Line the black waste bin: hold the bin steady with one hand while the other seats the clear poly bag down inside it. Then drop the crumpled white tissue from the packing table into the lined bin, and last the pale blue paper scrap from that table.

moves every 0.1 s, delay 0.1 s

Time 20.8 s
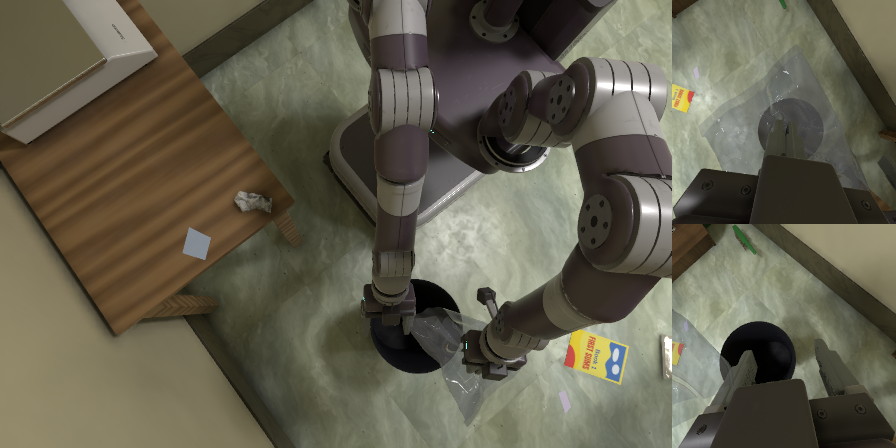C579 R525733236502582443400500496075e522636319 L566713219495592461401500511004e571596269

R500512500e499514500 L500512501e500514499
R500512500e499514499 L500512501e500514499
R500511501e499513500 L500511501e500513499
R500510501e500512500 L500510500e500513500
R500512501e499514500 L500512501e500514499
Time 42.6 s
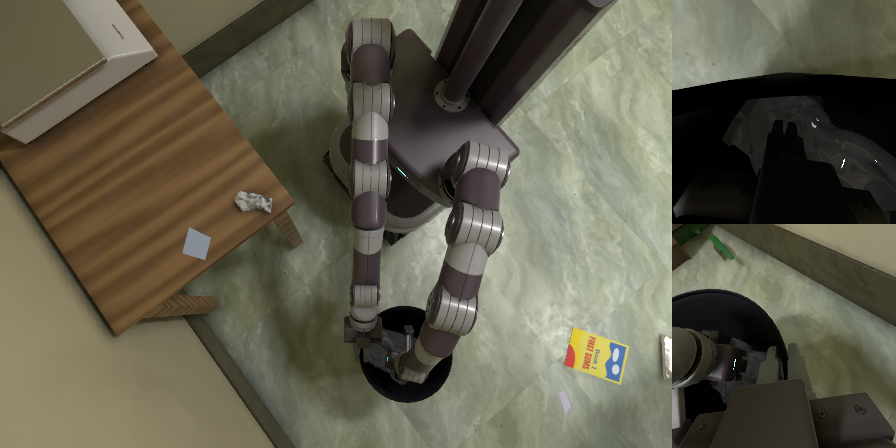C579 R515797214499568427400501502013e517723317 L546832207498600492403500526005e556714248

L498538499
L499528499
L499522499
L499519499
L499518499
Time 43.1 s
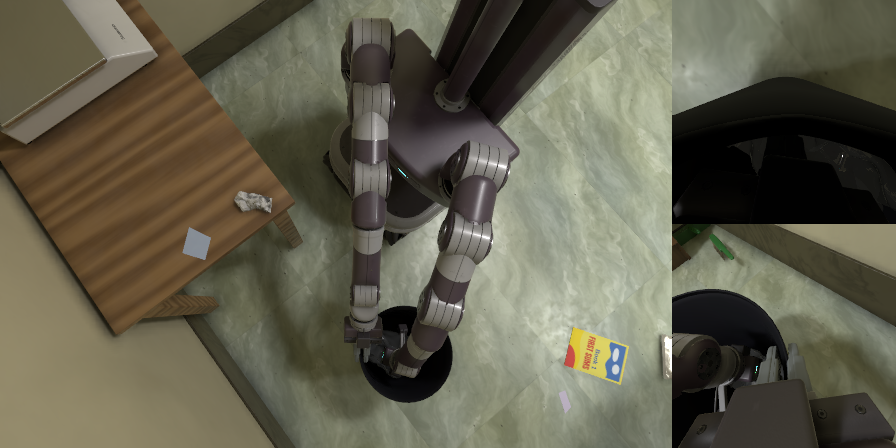C579 R516797214499568427400501502013e517723317 L545850206498600492404500527005e556735249

L499516499499501500540
L499510500499501500540
L499502500499500500531
hold
hold
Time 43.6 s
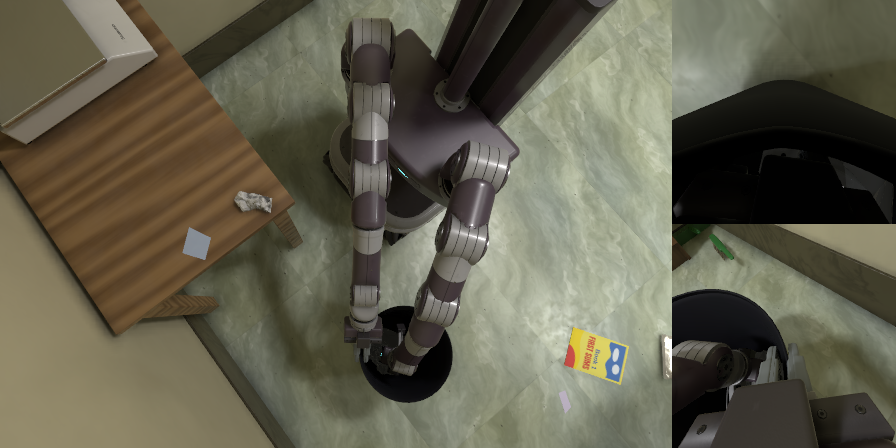C579 R515797214499568427400501502013e517724317 L544856206498600491404500527052e556744251

hold
hold
hold
hold
L501499500
L501499499
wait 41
L501485500
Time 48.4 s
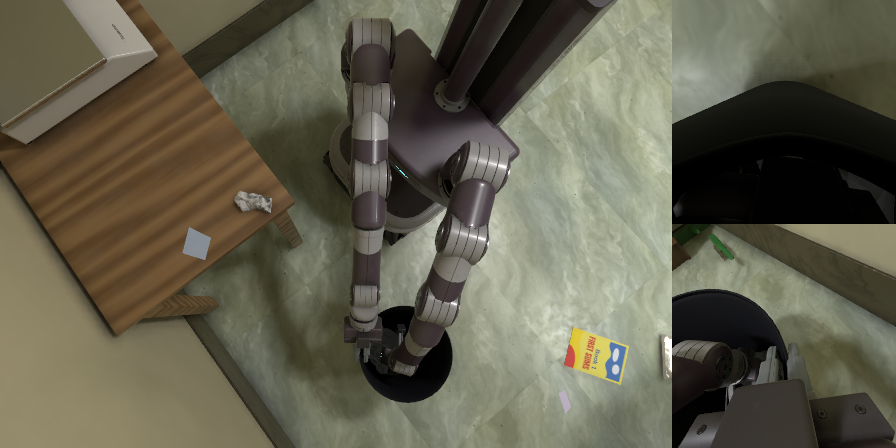C579 R515797214499569427400501502013e517724317 L544856206498600491404500527052e556744251

L502471500
L502458500500499500500
L502451501
L503446501501499500500
L503446500
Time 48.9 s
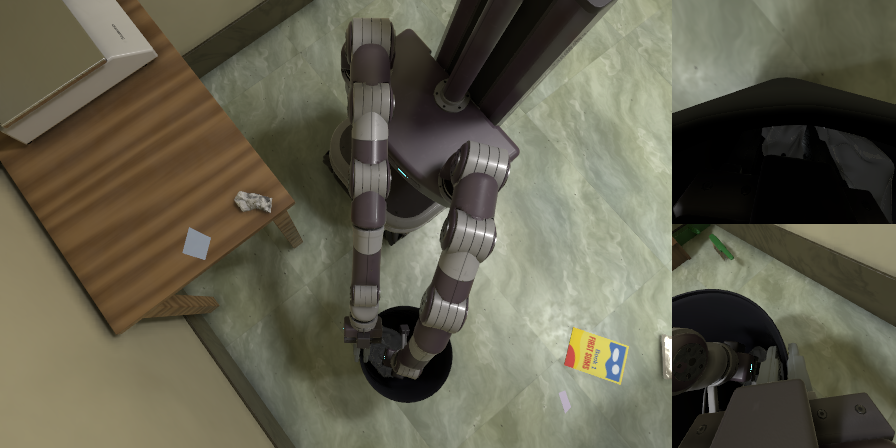C579 R515797214499568427400501502013e517724317 L545840206498600491404500527052e556726248

L503446500500499500500
R499500501500499501534 L503447501499499501500
L503446501499499501500
L502446501498499500500
L502446501497500500500
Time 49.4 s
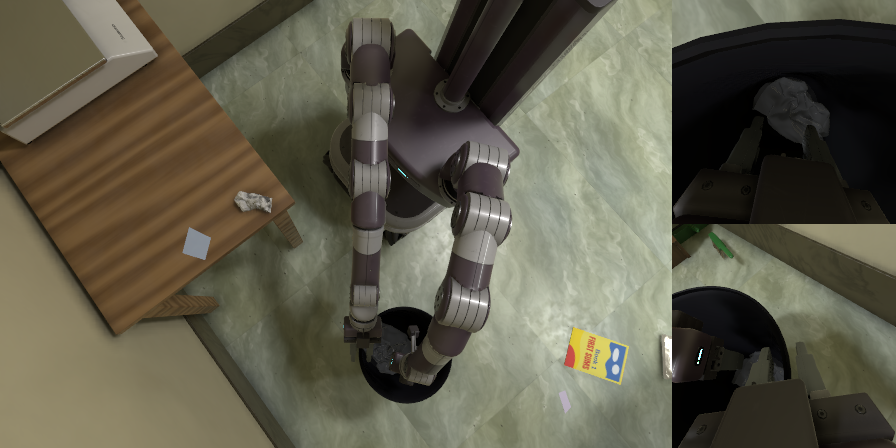C579 R515797214499569427400501502045e517724317 L547812206497599489403499525052e558698251

R500496501 L502446501497500501500
R500486506 L503447500497499501500
R499473512 L505450496496498501500
R496461519501501500500 L512462485492496502500
R492455524502502500500 L521477475487494503500
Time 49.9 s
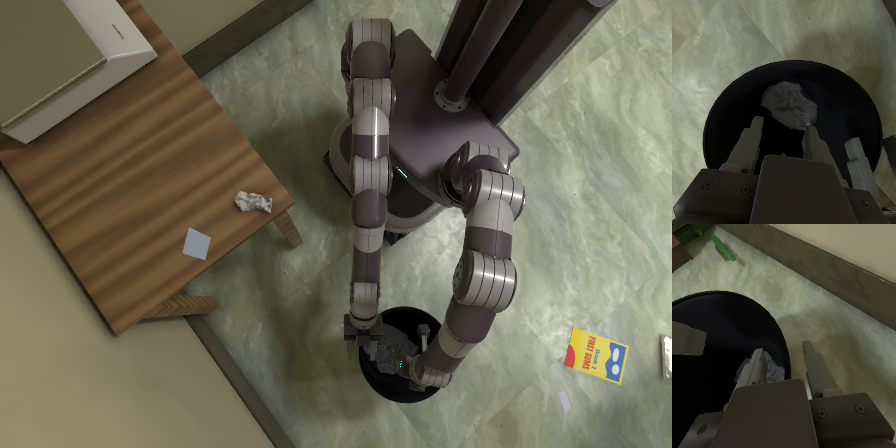C579 R515792216499568427400500501047e517715318 L548784206495598482403500524052e561676261

R489453526503502500500 L526488470484493503500
R487454527503503500500 L527493468483493503500
R484455527504503500500 L528496467483493502500
R483456528504503500500 L531496465484492501500
R482456528504504500500 L534496463487492501500
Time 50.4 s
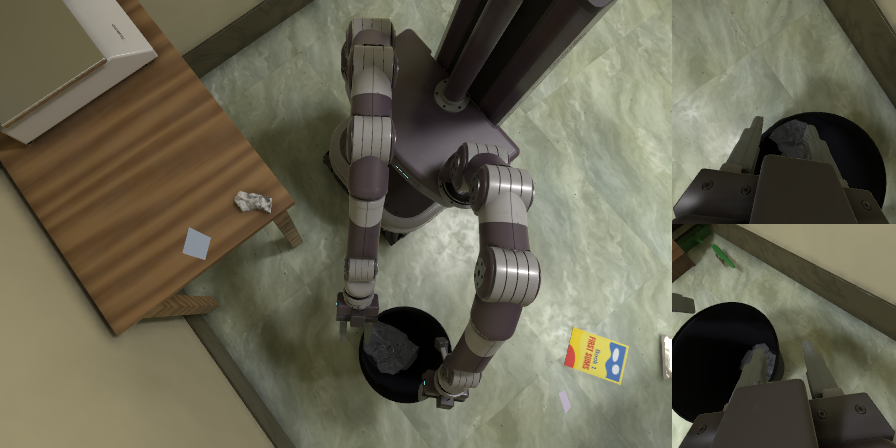C579 R509768230496571430400500505047e515685327 L562778190494589455401500512052e569675262

R481456528504504500540 L537496464491492501500
R480456528504504500540 L532497470495493500500
R481456529503504499529 L524498479497495500500
R481456529503505499500 L513498489
R481457529502505500500 L505498497
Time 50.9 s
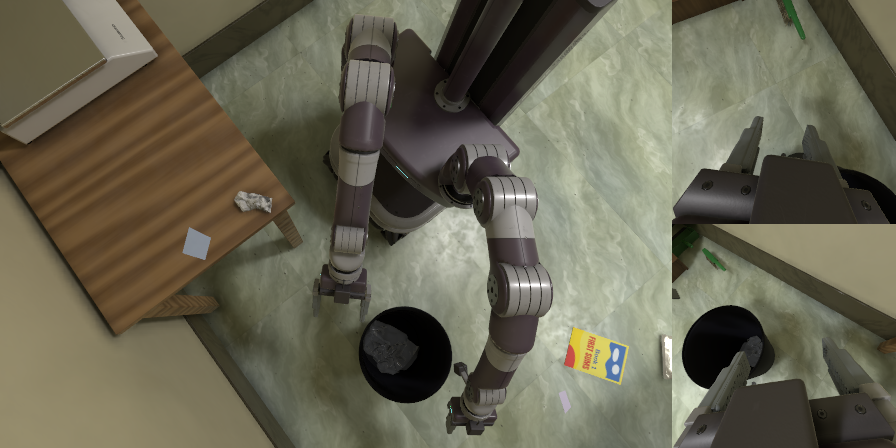C579 R499745245492575434401500512094e511664342 L578776174500582443400499499052e577681256

R480457530502505500500
R480457530502505500500
R480457530501505500500
R480458530500506500500
R479459531501507500500
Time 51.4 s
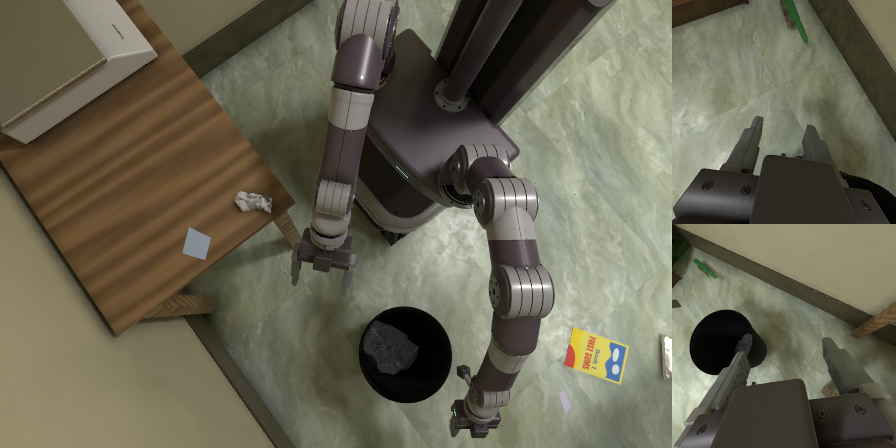C579 R489722260487576437402500521094e510650360 L579776173501582443400500498052e577682256

R478460533501507500500
R476463535502507500500
R474466536502508500500
R472471539503510499500
R470476542503511499500
